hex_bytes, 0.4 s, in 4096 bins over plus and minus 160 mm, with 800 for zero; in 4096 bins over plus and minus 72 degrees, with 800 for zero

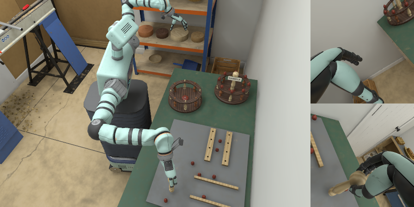R -4 971 416, 0 100 -1, 16 -1 -99, 27, tips 13 19 104, 20 59 106, 5 59 105. L 92 867 1437, 0 100 0, -99 0 10, 81, tips 13 10 103, 18 -89 104, 3 -90 105. Base. Camera 2014, -6 75 66, 100 8 0

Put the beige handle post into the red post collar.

7F87F47E8800800800D75800800800800800800800800800800800800800800800000800800800800800800800800800800800800
